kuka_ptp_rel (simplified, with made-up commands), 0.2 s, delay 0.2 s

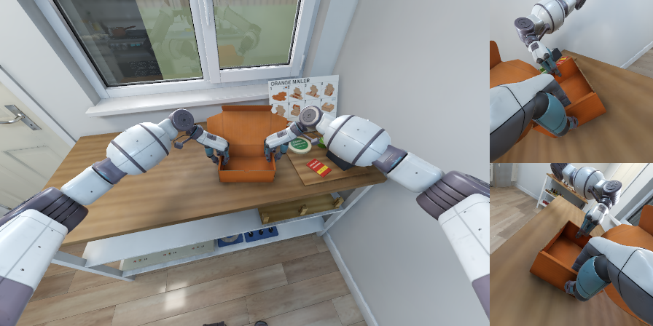R joints 75 43 -64 88 102 -66 -59, 705 -126 57, 0 11 -99, -1 99 11, 0, tips 21 41 152, 25 65 154, 9 56 79. L joints 67 40 -52 92 93 -71 -53, 688 108 54, -1 -9 -100, -3 100 -9, 0, tips 22 -44 152, 26 -68 153, 9 -56 78. Torso joints 512. Base. Head 0 48. Camera 171 -3 622, 67 0 -74, 0 -100 0

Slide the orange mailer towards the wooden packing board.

R: PTP_REL {A1 -0.09, A2 0.12, A3 0.09, A4 -0.04, A5 0.16, A6 -0.01, A7 -0.22}
L: PTP_REL {A1 0.08, A2 -0.12, A3 -0.10, A4 0.05, A5 -0.17, A6 -0.01, A7 0.22}
SET_base({forward 0.0, left 0.5, turn_left 0.01})
